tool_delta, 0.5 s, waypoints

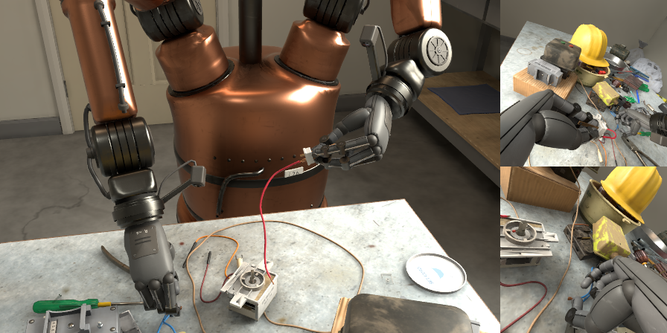R -99 501 490, 21 98 3, 14 0 -99, 7, tips 15 25 90, 15 54 92, 5 36 63, -8 34 55. L 93 339 602, -91 40 -11, -23 -24 94, 0, tips 13 -34 105, 20 -43 106, 5 -43 105, -8 -36 48. Camera 519, 0 51 86, 100 0 0

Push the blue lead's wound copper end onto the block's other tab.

R496500518499500505501t500499500i500500499m500500500r500500500 L500500500t500493498i499504499m500504499r500500500
